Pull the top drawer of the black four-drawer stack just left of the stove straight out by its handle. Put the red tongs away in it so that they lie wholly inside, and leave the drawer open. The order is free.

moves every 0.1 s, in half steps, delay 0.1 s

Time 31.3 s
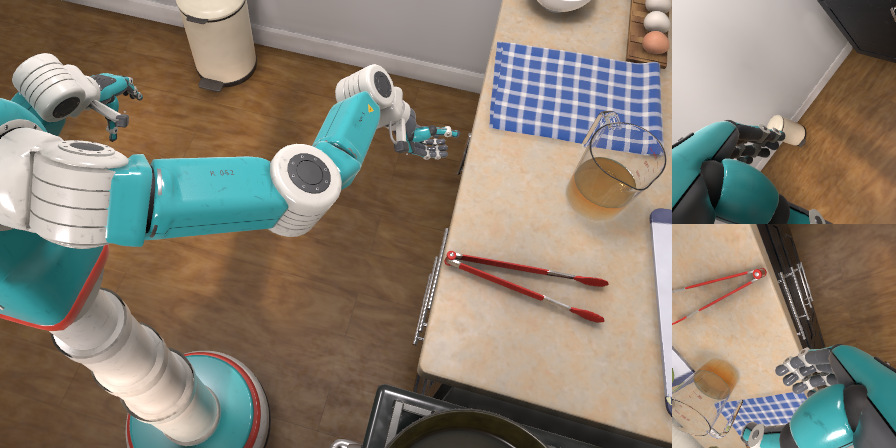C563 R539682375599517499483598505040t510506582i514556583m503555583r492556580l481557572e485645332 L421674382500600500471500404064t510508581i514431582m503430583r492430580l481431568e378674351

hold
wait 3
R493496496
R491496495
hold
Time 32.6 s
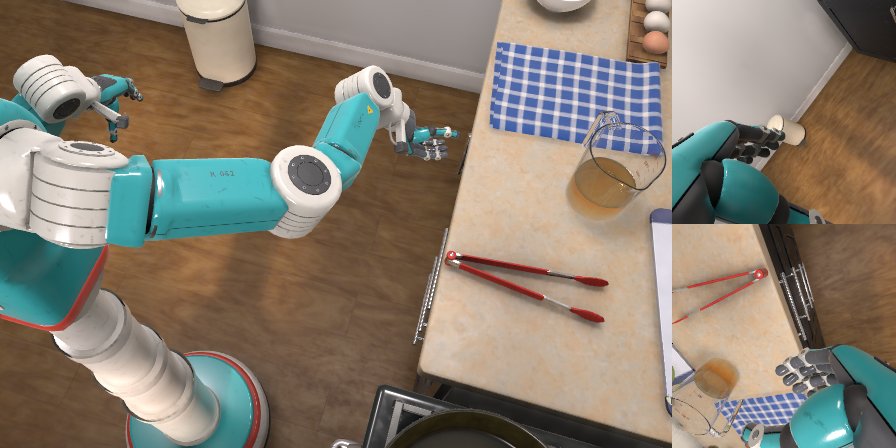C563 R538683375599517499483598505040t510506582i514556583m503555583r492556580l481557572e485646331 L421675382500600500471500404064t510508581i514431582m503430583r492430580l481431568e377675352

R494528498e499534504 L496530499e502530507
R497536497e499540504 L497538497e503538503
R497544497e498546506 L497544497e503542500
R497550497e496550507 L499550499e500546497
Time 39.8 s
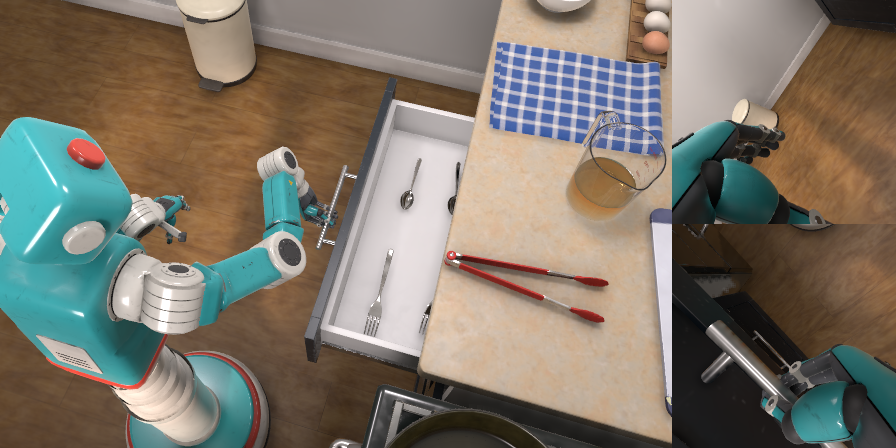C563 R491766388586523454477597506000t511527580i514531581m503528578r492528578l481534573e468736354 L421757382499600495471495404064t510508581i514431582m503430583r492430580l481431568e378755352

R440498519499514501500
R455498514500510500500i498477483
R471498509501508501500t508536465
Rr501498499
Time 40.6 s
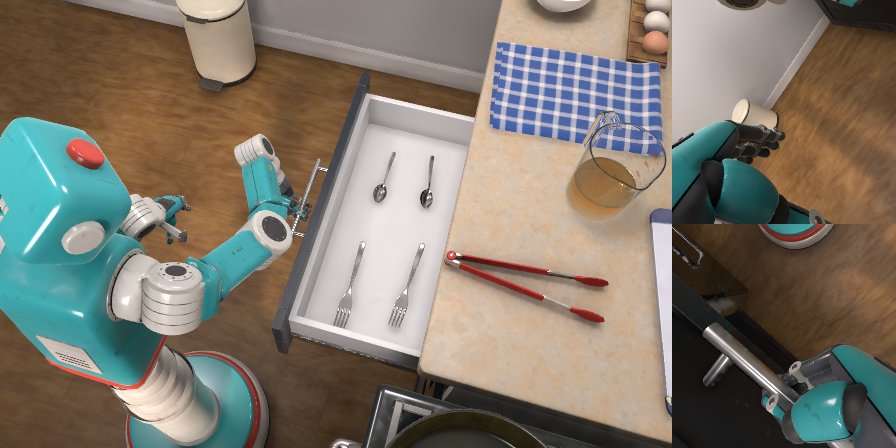C563 R482766391582523447477597506000t511528579i514532582m503526577r494527578l482533573e465732360 L421757382499600495471495404064t510508581i514431582m503430583r492430580l481431568e379755352

R493498502501500501500t501512495i499493497m500499500r500500499l500499500
R492496503503500503500t500499500i500501500m500501500r501501501l500501500
R490496505t500497500i500503500m500503500r501503501l500502500
R488496505t500496499i501504499m500505500r501505501l500504500
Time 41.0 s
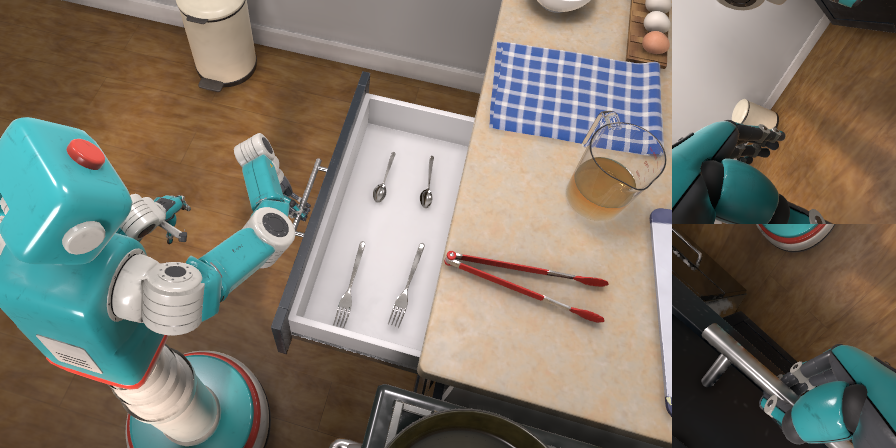C563 R481766391581525447475597507000t512525580i513534582m503528578r494528579l482535573e466731361 L421757382499600495471495404064t510508581i514431582m503430583r492430580l481431568e379756352

R482494505501502499500t499482501i501519500m501523503r502521502l500523498
R478490507504502496500t499467500i501535498m501536502r501540499l501532495e491486513
R471482514508500497500t499465498i500532499m500544498r500542498l499527495e493480517
R472474523517500499500t499480499i500518499m499525500r499520500l500513496e495478517
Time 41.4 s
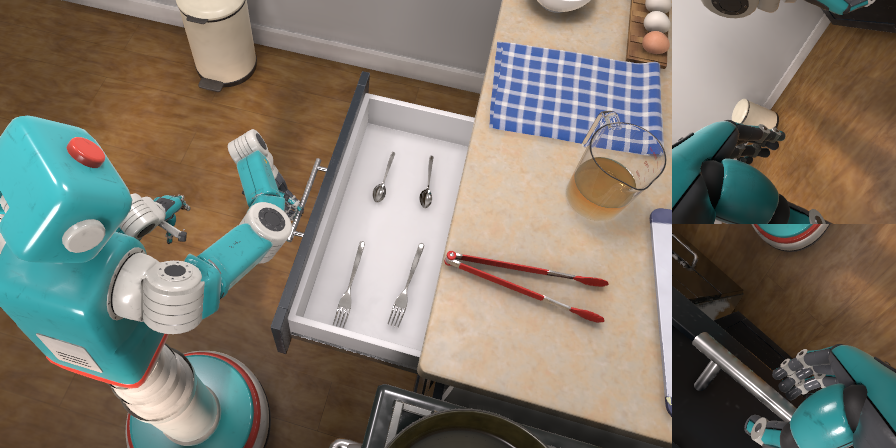C563 R477765394582525448477597510057t511497582i514564582m504562582r495563580l482564570e465729363 L421757382499600495472495404064t510508581i514431582m503430583r492430580l481431568e379755352

R483468525526500501500t499495499i500505500m499509500r497507500l500505497
R497464524531498504500m499497502l500502499
R506462524536498505500
R506460524539500505500
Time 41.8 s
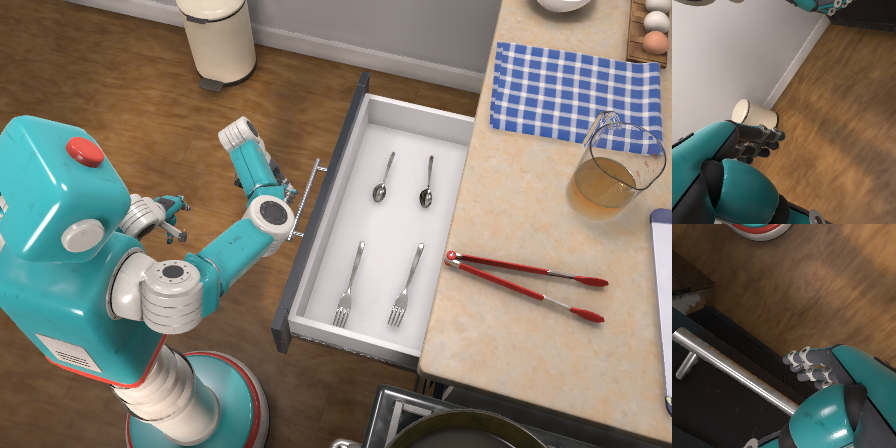C563 R476758400581537455475592530064t510492581i514570582m503570582r492570580l481569568e468725363 L421757382499600495471495404064t510508581i514431582m503430583r492430580l481431568e379755352

R506460524539500505500
R506460524537500503500
R510460519538500502500
R515460510538500502500
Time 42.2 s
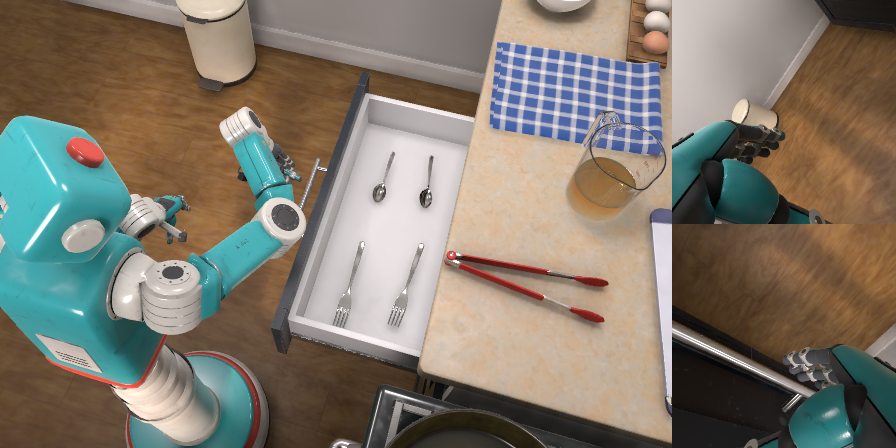C563 R478750405580550467472579554064t510492581i514569582m503570583r492570580l481569568e473723360 L421757382499600495471495404064t510508581i514431582m503430583r492430580l481431568e379755352

R524460494538502502500
R533462481537504503500
R545462465537508503500
R555464447537510503500
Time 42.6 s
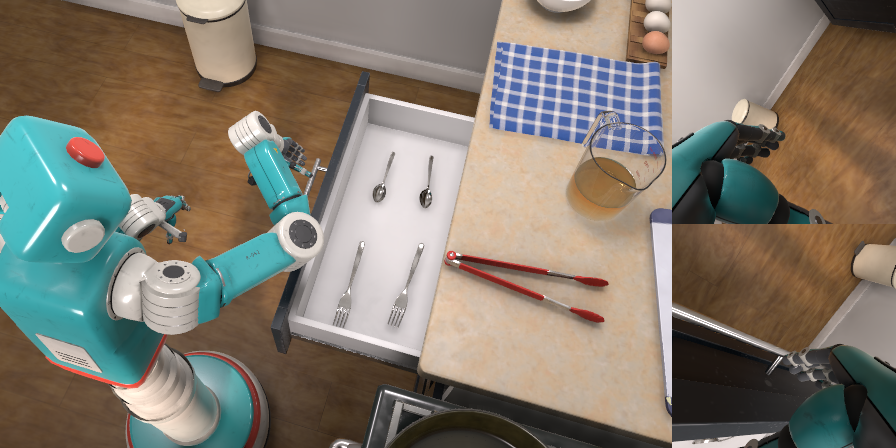C563 R485743403578560480473561575064t510492581i514569582m503570583r492570580l481569568e482722350 L421757382499600495471495404064t510508581i514431582m503430583r492430580l481431568e379755352

R563464433536510502500
R568464424536512502500
R569464419536514502500
R570464418533514502500
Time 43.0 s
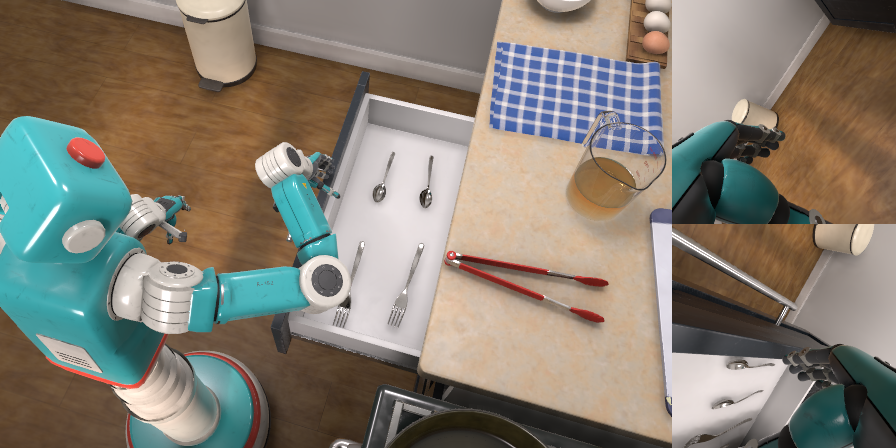C563 R499736388575565491479538590064t510492581i514569582m503570583r492570580l481569568e492715327 L421757382499600495471495404064t510508581i514431582m503430583r492430580l481431568e379755352

R570464418531512501500
R570464421533512500500e477354391
R573464423531514501500
R579466423530516502500
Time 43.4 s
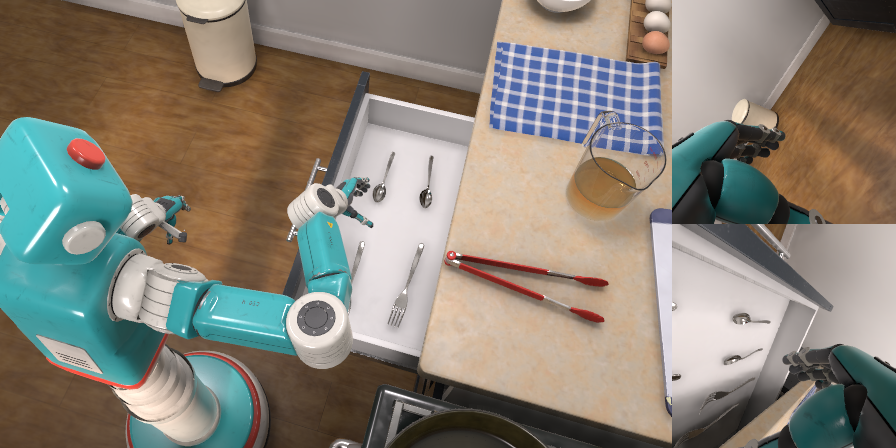C563 R514729372574567499487516598064t510492581i514569582m503570583r492570580l481569568e488689303 L421757382499600495471495404064t510508581i514431582m503430583r492430580l481431568e379755351

R584470430524518500500
R588476437518520498500
R593482444513522498500
R596484452508522497500
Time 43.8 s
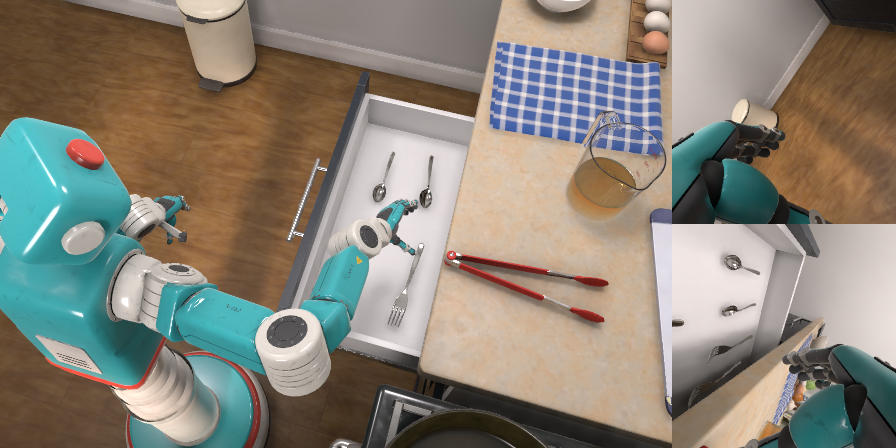C563 R533724358574567498501502600064t510492581i514569582m503570583r492570580l481569568e483682297 L421757382499600495471495404064t510508581i514431582m503430583r492430580l481431568e379755351

R598488459503524497500
R601490461498526496500e524510543
R603490463498526496500e531534541
R597490466498524496500
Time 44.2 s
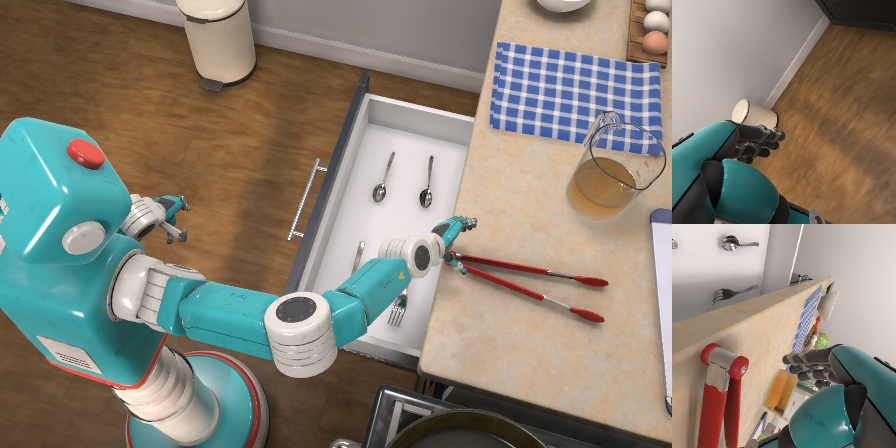C563 R555722350574565485519501598064t510492581i514569582m503570583r492570580l481569568e487684304 L421757382499600495471495404064t510508581i514431582m503430583r492430580l481431568e379755351

R569494473500518497500
R540498482499512499500
R525498490499508499500
R523490499498504496500e516568527
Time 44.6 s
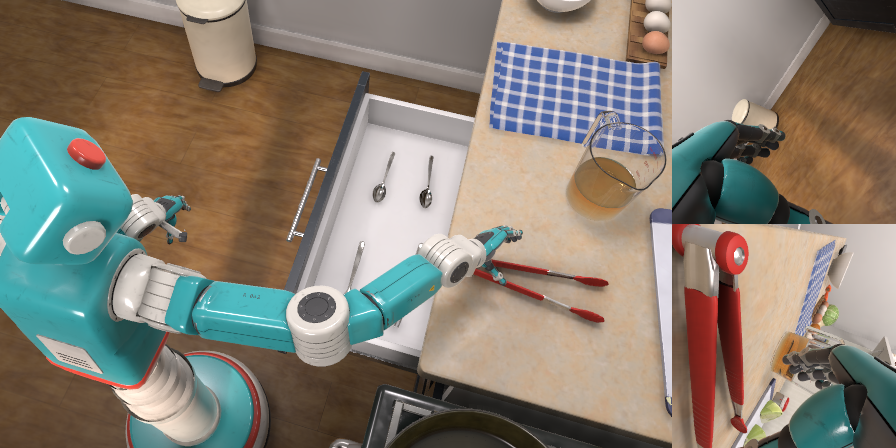C563 R567721346573564477529501596064t510492581i514569582m503570583r492570580l481569568e491694310 L421757382499600495471495404064t510508581i514431582m503430583r492430580l481431568e379755351

R525496484500508497500e512584538
R524506470500512500500e507568546
R515506484e506534551
R503498503499500501500
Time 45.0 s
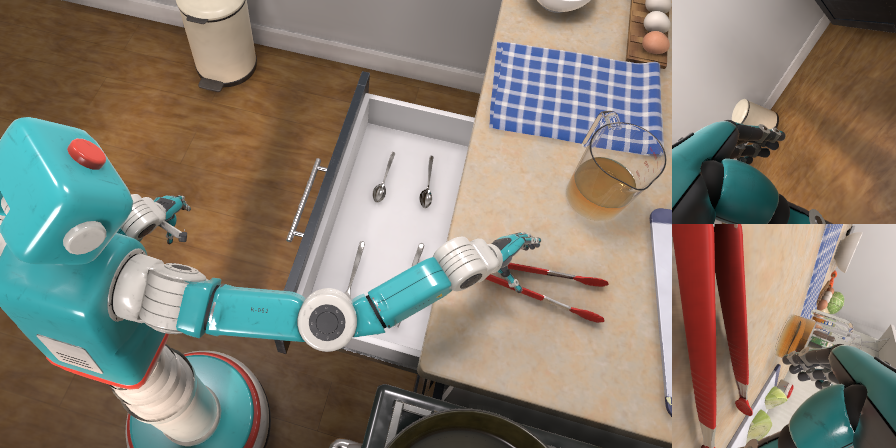C563 R573721343572564473534501594064t510492581i514569582m503570583r492570580l481569568e493706318 L421757382499600495471495404064t510508581i514431582m503430583r492430580l481431568e379755351

hold
hold
hold
R495516493501502499500t500507501i499495501m500495500r499495500l500496502
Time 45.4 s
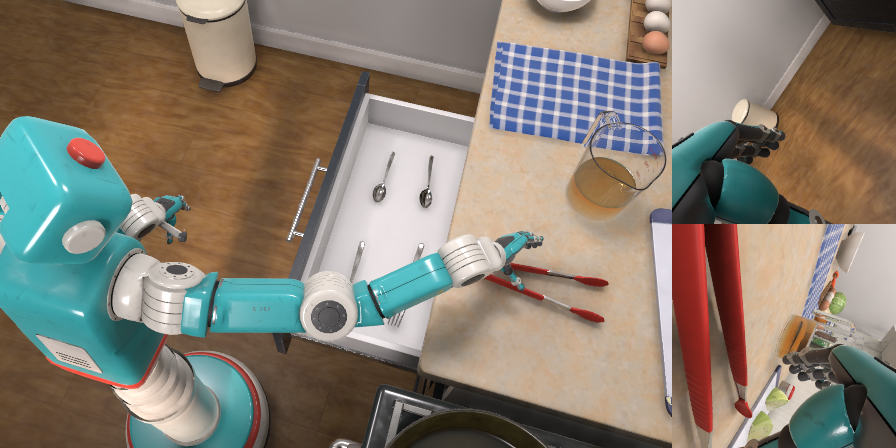C563 R573721343572564473533502594064t510492581i514569582m503570583r492570580l481569568e493706321 L421757382499600495471495404064t510508581i514431582m503430583r492430580l481431568e378755351

R497534495t500509501i499493501
R496542496t500509501m500495500r500495500
R494540498t500507500i500496500m500495500r500495500
R493530496t500506500i500497500m500495500r500495500l500497501
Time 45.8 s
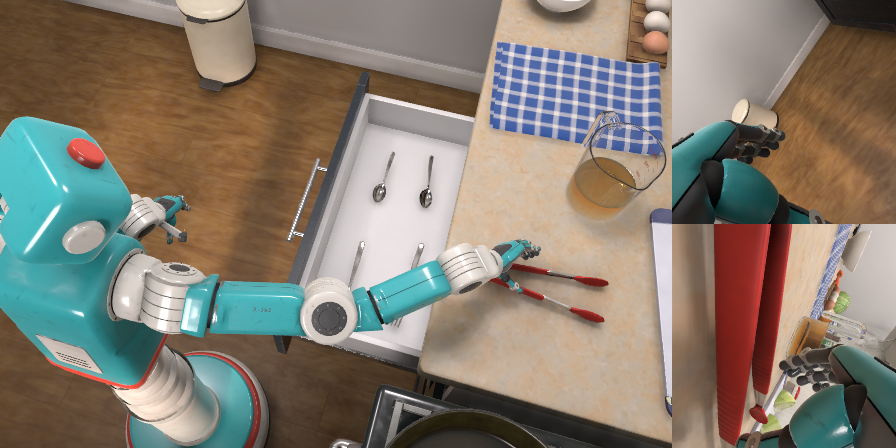C563 R574729343572564473534501594052t510501582i513562583m503564583r492564580l481565570e493709320 L421757382499600495471495404064t510508581i514431582m503430583r492430580l481431568e379755351

R494520498t500506500i500497500m500495500r500495500l501488503
R494510498t500507500i500496500m500495500r500495500
R493502499t500503500m500495500r500495500l500491501
Rt501501500i500497500m500495500r500495500l500495500
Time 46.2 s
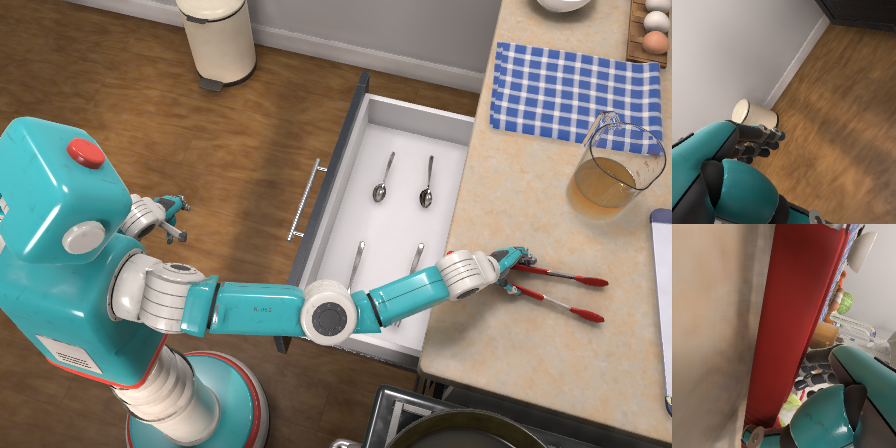C563 R574732343572564473534501594042t509506582i513558583m503558583r492558580l482553572e493710320 L421757382499600495471495404064t510508581i514431582m503430583r492430580l481431568e379755351

Ri500496500m500498500r500495500l500496500
Rm500501500r500495500l500495500
Ri500497500m500501500r500495500l500495500
Rt501512500i500496500m500497500r500498500l500503500
Rt503533491i500485497m500490498r500496500
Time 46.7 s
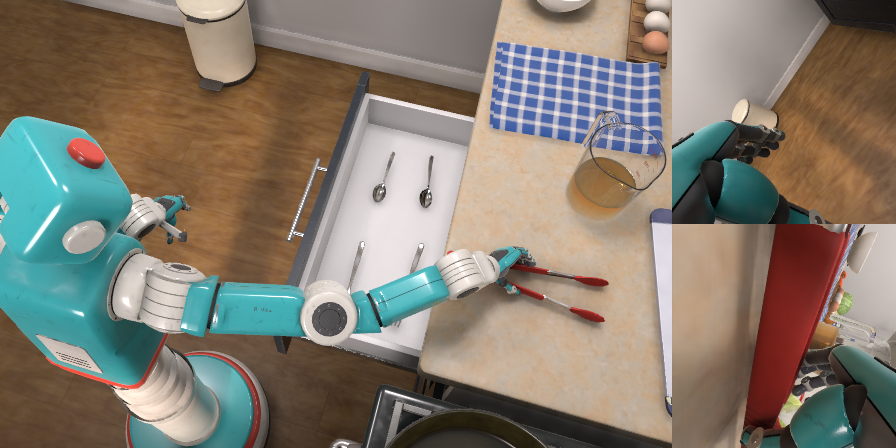C563 R574732343572564473534501594042t509505582i513556583m503558583r492553580l482547572e493710320 L421757382499600495471495404064t510508581i514431582m503430583r492430580l481431568e379755351

Rt506547476i500475493m500485496r501493499
Rt507543473i500472491m500484496r501492499
Rt505528479i499473488m500484495r500493498l500499500
Rt504521485i499472486m500481494r500494499l500491500
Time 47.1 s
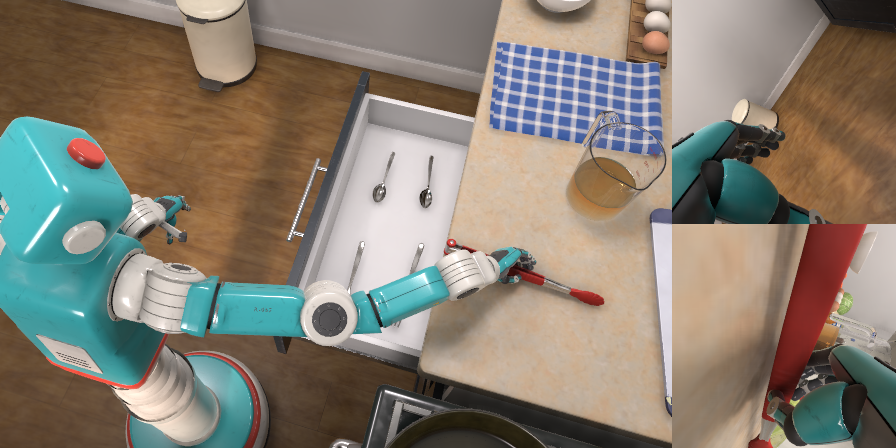C563 R574732343572564473534501594006t511532575i513547582m503549581r492546580l482552572e493710320 L421757382499600495471495404064t510508581i514431582m503430583r492430580l481431568e378755351

Rt504522484i500470484m501480493r500497500
Rt504524481i499470483m502481492r500497500l500492500
Ri499471484m502484493r500496499
hold
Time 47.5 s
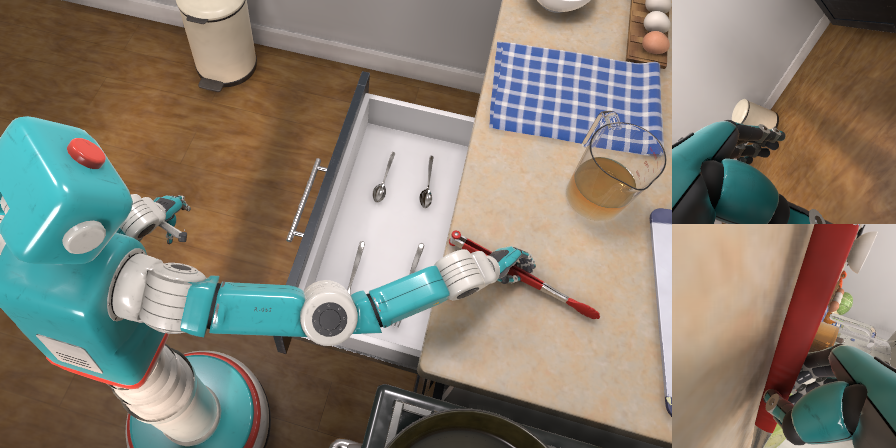C563 R574732343572564473534501594004t513529578i514545582m501543582r492542579l482543572e493710320 L421757382499600495471495404064t510508581i514431582m503430583r492430580l481431568e378755351

R491498498
R490498499t501527478r500497500
hold
hold
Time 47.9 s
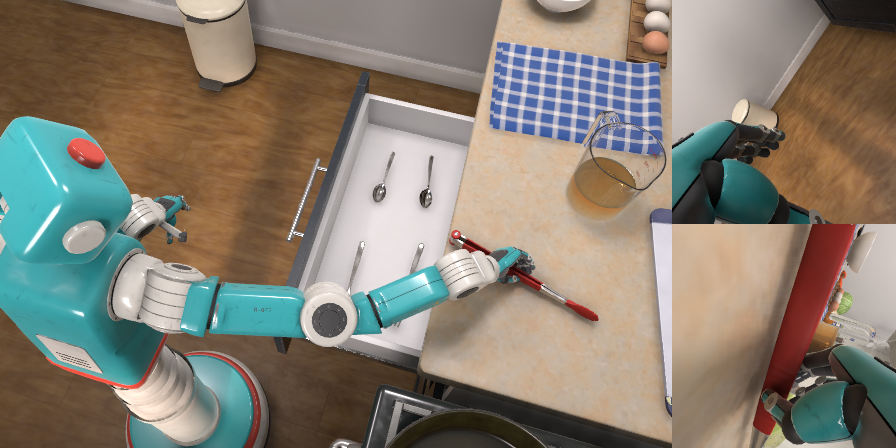C563 R573732343572564473534501594005t513529579i514544582m504543582r492538578l482542572e493710319 L421757382499600495471495404064t510508581i514431582m503430583r492430580l481431568e378755351

Rr500497500
hold
R491490498
R491476498497498500500t500527479m499486492r500504501
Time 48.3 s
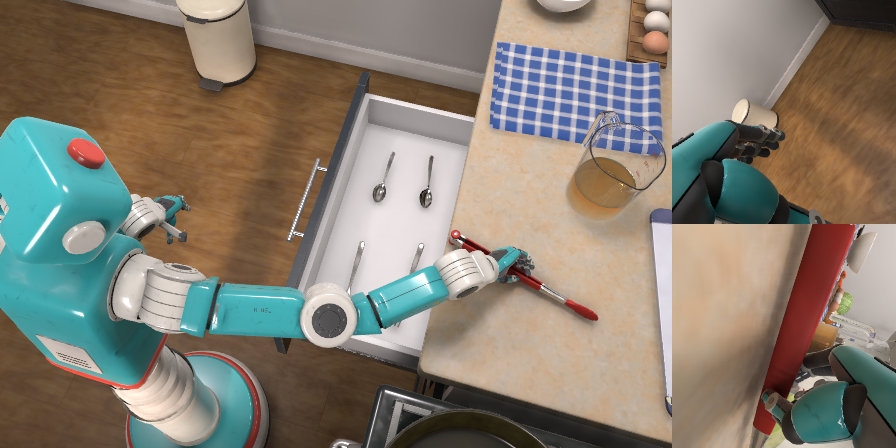C563 R573732343572564473534501594005t513529579i514544582m505543582r492535578l482542572e493710319 L421757382499600495471495404064t510508581i514431582m503430583r492430580l481431568e378755351

R488468492499498499500r500506502
R480468496500496497500
R475472501501494496500i498473484r500497499
R472474504501492496500i498475485m497484491r500494498
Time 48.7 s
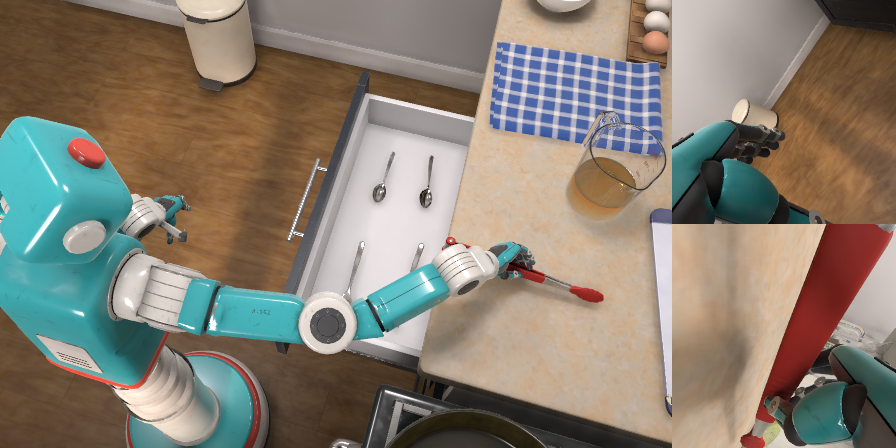C563 R571726343573563475531502595004t504528579i515539581m507544582r492542580l482542572e493708314 L421757382499600495471495404064t510508581i514431582m503430583r492430580l481431568e378755351

R470476503501494496500t511528478i498479487m496483491r501491496
R453482504501488490500t519529477i498484490m496480489r502489496l500495500
R428488506503480484500t521530473i499486491m497485493r501493497e470592473
R409494502503476479500
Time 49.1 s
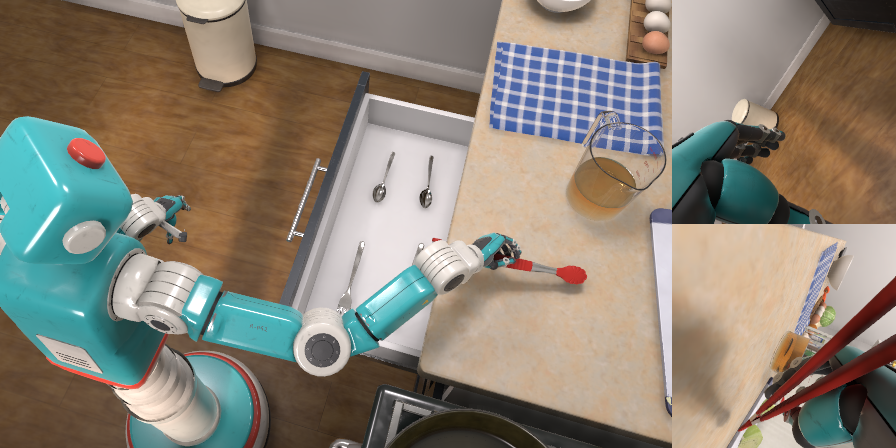C563 R562722345580558483522499598000t495533575i514531578m505542583r492541580l482539572e489719308 L421757382498600495472495404064t510508581i514431582m503430583r492430580l481431568e379755351

R400500504503474476500i499486491m498484492l500497500
R396504509503472476500t523528475i499486491m501483491r502493498l500497500
R402508511503468479500
R412512515502466480500
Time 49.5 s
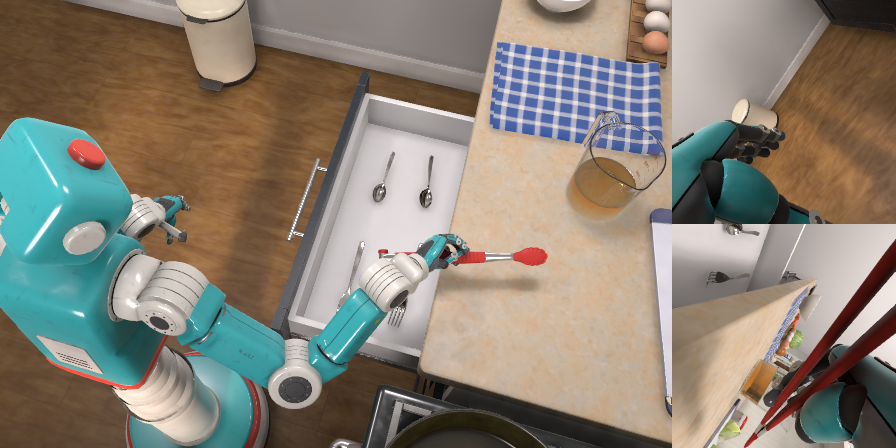C563 R542723347590544500502495600000t494544568i513525576m503536582r492541580l482535572e477736301 L421757382499600495471495404064t510508581i514431582m503430583r492430580l481431568e379756351

R429512517498464485500t521518486m501487493l500498500
R446508522494462489500t518514490
R463506523490462494500t517513489i500496498
R474506523487462497500t517515486i500500502m500490495
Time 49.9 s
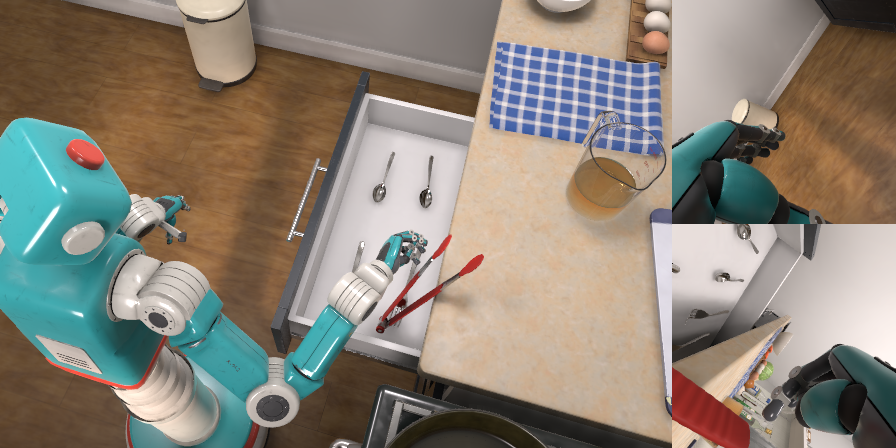C563 R530725352591536522476501597000t499548569i513516570m503533580r492542580l482534572e472738297 L421757382499600495471495404064t510508581i514431582m503430583r492430580l481431568e379756351

R480504522486464498500t517515484
R487502515490474496500i500499500m500489494
R492500506t516514486i500498499r500494498
Ri500498498
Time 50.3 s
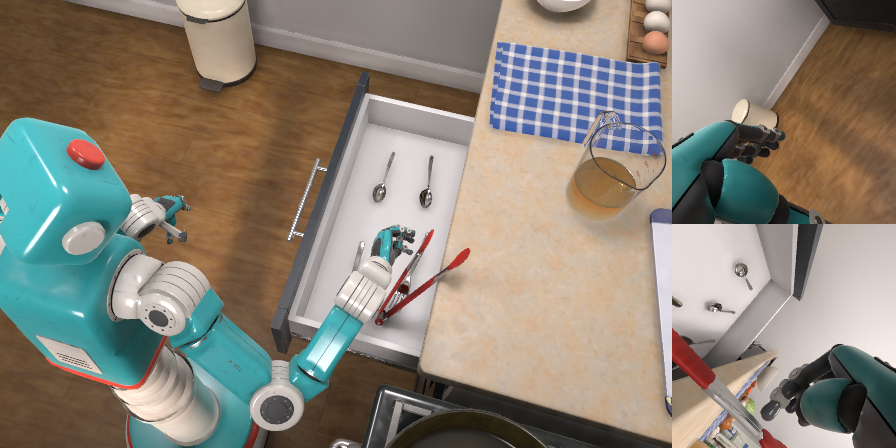C563 R528726356586537536459508591000t501550568i513516572m504533581r492536579l482533572e474735295 L421757382499600495471495404064t510508581i514431582m503430583r492430580l481431568e379756351

Rr500497499
Rt513509492i500502502m500491496r500499500
Rt511502498i500507506m500494498r500500501
Rt510496503i501510508m501497500r500502501
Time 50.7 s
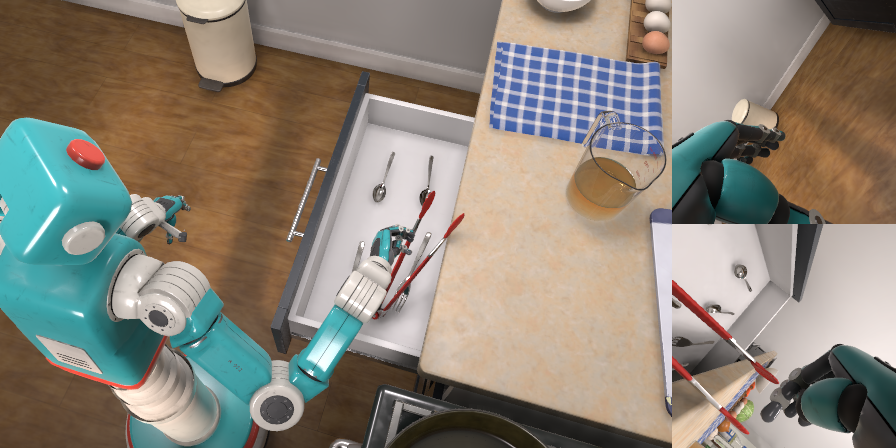C563 R528726356586537536459508591000t499549569i512518573m503534582r492533578l482533572e474735296 L421757382499600495471495404064t510508581i514431582m503430583r492430580l481431568e379756351

Rt510488507i501512507m501500501r500503502
Rt506482510i501512506m499503502
Rt506484508r500502501
hold
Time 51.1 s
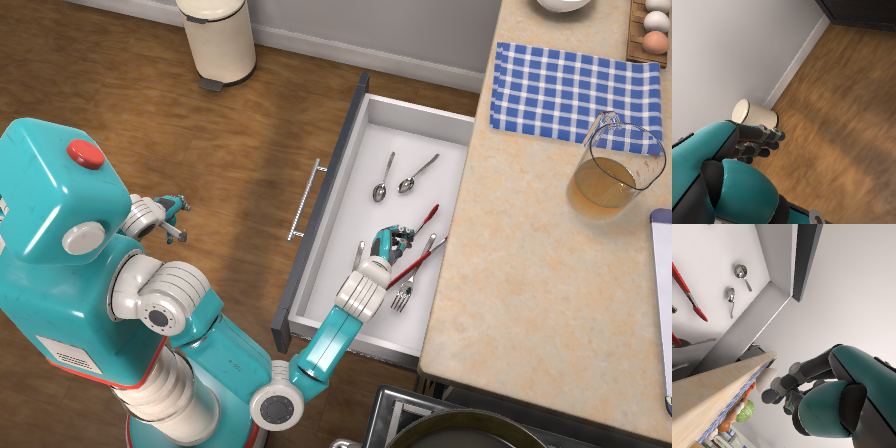C563 R528726356586537536459508591000t502538574i513532582m505536584r492536580l482533572e474735296 L421757382499600495471495404064t510508581i514431582m503430583r492430580l481431568e379756351

Rt505491504m500501500
R497498500499506507500t503487505i501507502m500505501r499507502l498507501
R496500504498514517500t501473505i501523503m501520503r499520503l497518501
R496502507497522527500t502462502i500534500m499532500r500529501l499531497
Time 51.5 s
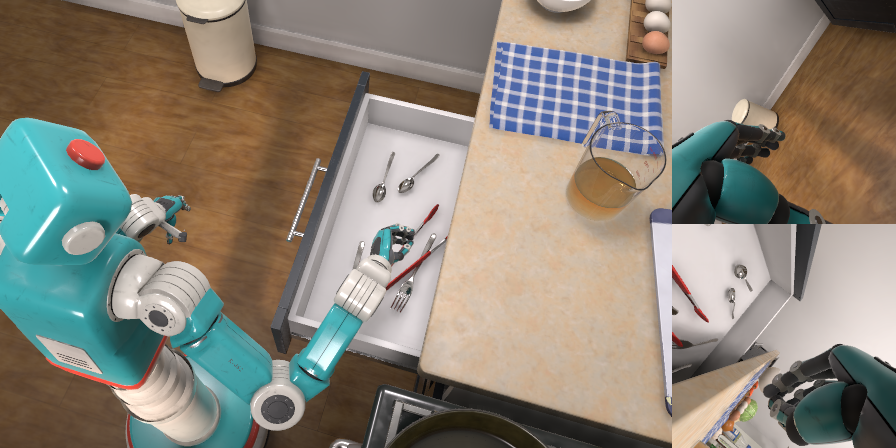C563 R528726356585542531463507593009t507522581i514540584m505543586r491543582l480540574e475735296 L421757382499600495471495404064t510508581i514431582m503430583r492430580l481431568e379756351

R496502510496528534500t502468499i500530498m500526499
R498504511495532541500m498517497r501514498
R499506513496536544500m499507497r500508498l502508496
R499504513496536547500t501498500m498503498
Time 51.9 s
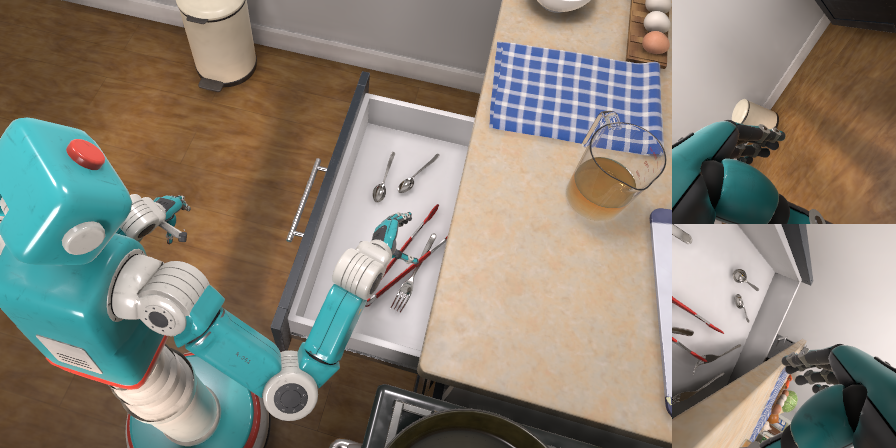C563 R527728358575565511484502599064t509491580i514570582m504570584r492568581l481565569e481730300 L421757382499600495471495404064t510508581i514431582m503430583r492430580l481431568e379756351

R499504513496536547500
R499506513497538546500t501501501m499500500
R498506511497538546500
R498506511500540543500m500499500
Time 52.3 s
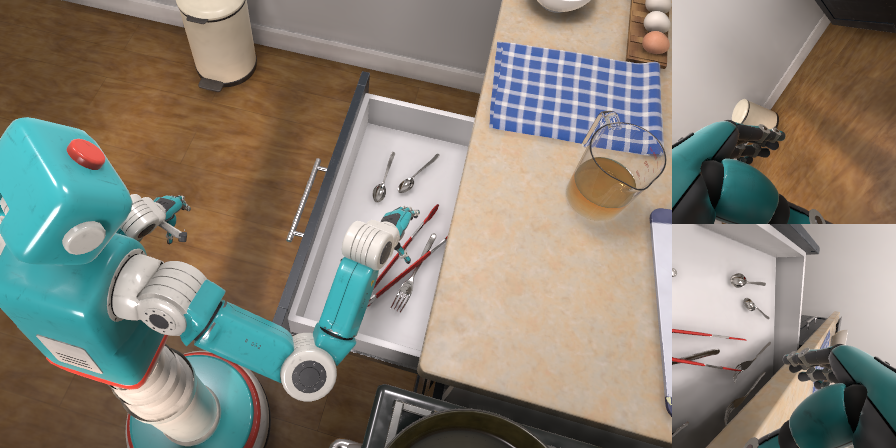C563 R527730361549587492510503599064t510491581i514570582m503571583r492570580l482568568e487722305 L421757382499600495471495404064t510508581i514431582m503430583r492430580l481431568e379756351

R498508511504542538500
R496510510508546534500t500501500
R495510509513550528500
R492510509517552520500
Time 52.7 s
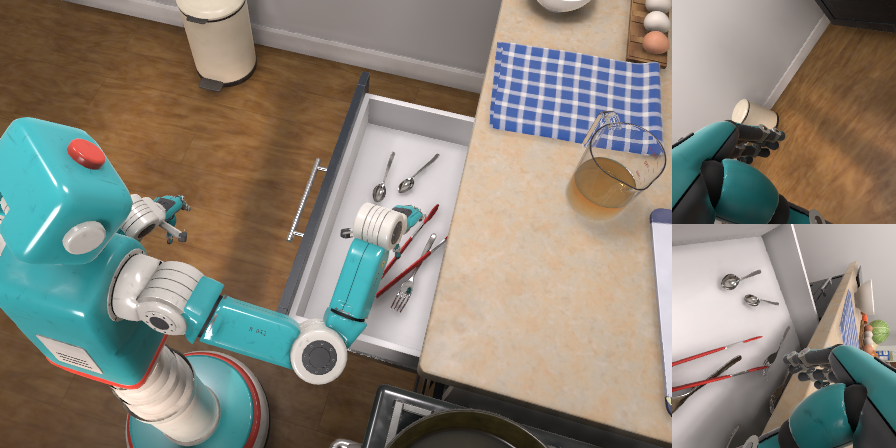C563 R526733363522596485541505591064t510492581i514570582m503570583r492570580l482568568e490717308 L421757382499600495471495404064t510508581i514431582m503430583r492430580l481431568e379756351

R491510508519554514500
R489510506521554513500
R489512506520554510500
R488512508520554510500
